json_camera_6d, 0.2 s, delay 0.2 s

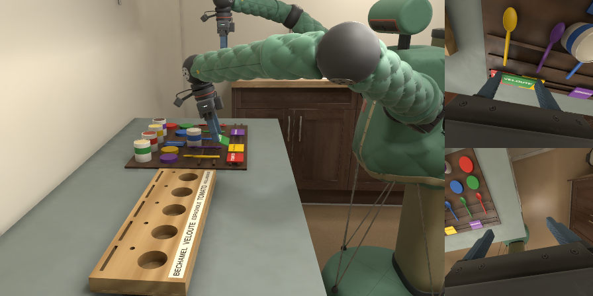R 7 -411 1556, 2 94 34, 7 -34 94, 110. L -18 -43 1154, 28 91 31, 7 -34 94, 69. Base. Camera 429, -1 -94 -34
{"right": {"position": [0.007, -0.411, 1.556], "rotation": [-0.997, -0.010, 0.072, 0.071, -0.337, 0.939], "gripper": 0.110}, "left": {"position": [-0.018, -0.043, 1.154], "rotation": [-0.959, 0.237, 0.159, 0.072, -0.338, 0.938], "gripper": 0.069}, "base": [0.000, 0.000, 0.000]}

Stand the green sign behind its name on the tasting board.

{"right": {"position": [0.008, -0.411, 1.555], "rotation": [-0.997, -0.010, 0.072, 0.071, -0.337, 0.939], "gripper": 0.110}, "left": {"position": [-0.053, -0.017, 1.056], "rotation": [-0.997, 0.007, 0.079, 0.072, -0.337, 0.939], "gripper": 0.059}, "base": [0.000, 0.000, 0.001]}
